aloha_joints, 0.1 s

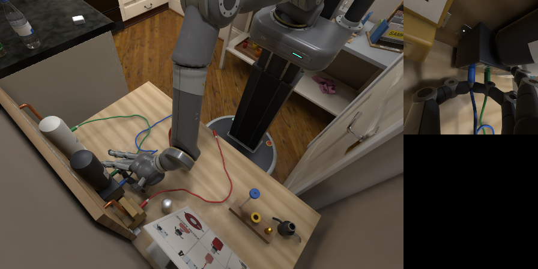R joints 12 77 17 86 73 -56 17, 744 -142 48, 50 -54 -68, -2 -79 61, 0, tips 0 -12 154, 30 96 176, 0 10 156, -30 103 174. Torso joints 949. Camera 816 195 792, -46 -29 -84, -63 77 8
[0.217, 1.349, 0.294, 1.503, 1.271, -0.983, 0.289, 0.00, 0.000, -0.012, 0.154, 0.030, 0.096, 0.176, 0.000, 0.010, 0.156, -0.030, 0.103, 0.174, 0.949]

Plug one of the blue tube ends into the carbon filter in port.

[0.211, 1.357, 0.301, 1.446, 1.315, -0.967, 0.220, 0.00, 0.000, 0.007, 0.144, 0.030, 0.095, 0.176, 0.000, -0.020, 0.138, -0.030, 0.107, 0.171, 0.949]
